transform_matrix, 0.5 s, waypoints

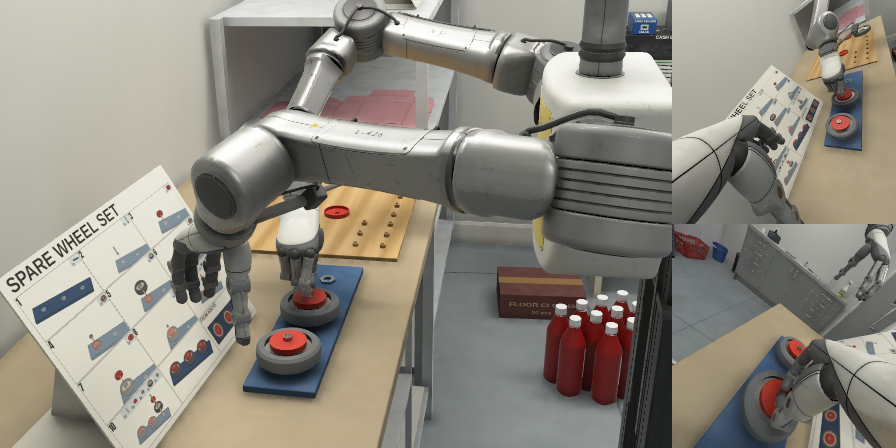R 490 94 68, 0 0 -100, -6 100 0, 1, tips 18 39 122, 19 63 123, 7 49 68, -11 46 60. L 501 443 231, 0 0 -100, -71 70 0, 104, tips 9 10 133, 25 -112 135, 6 -113 135, -11 -113 131. Base. Camera 186 1227 708, 20 -89 -41, -98 -20 -4
right matrix: -0.998 -0.058 -0.004 0.490 -0.058 0.998 0.001 0.094 0.004 0.001 -1.000 0.068; gripper: 0.001; thumb: 0.018 0.039 0.122; index: 0.019 0.063 0.123; middle: 0.007 0.049 0.068; ring: -0.011 0.046 0.060
left matrix: -0.703 -0.711 0.003 0.501 -0.711 0.703 -0.004 0.443 0.001 -0.005 -1.000 0.231; gripper: 0.104; thumb: 0.009 0.010 0.133; index: 0.025 -0.112 0.135; middle: 0.006 -0.113 0.135; ring: -0.011 -0.113 0.131
base: 0.000 0.000 0.000

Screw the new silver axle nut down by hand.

right matrix: -0.565 -0.825 0.001 0.491 -0.825 0.565 -0.004 0.096 0.003 -0.003 -1.000 0.067; gripper: 0.005; thumb: 0.018 0.036 0.122; index: 0.019 0.066 0.123; middle: 0.007 0.048 0.069; ring: -0.011 0.045 0.062
